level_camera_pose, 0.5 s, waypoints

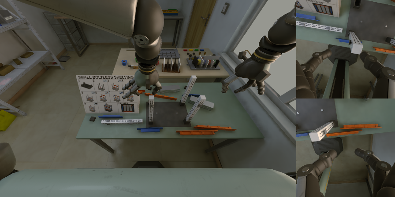R 365 324 302, 0 100 1, 100 0 -2, 36, tips 0 -27 145, 23 103 129, 0 26 147, -23 103 129. L -11 358 316, -4 99 12, 99 3 10, 57, tips 0 38 145, 23 -103 129, 0 -36 147, -23 -100 132. Base. Head 0 52. Camera 1444, 0 79 62, 100 0 0
R591581325500600501600500498036t500500500i500500500m500500500r500500500 L497590329496599512599503510057t500500500i500500500m500500500r500500500 B500500500 E500500

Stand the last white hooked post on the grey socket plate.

R591581326500600500600500498035i500501500m500501500r500501500 L468609329498599512581494559057t500501500i500500501r500497497
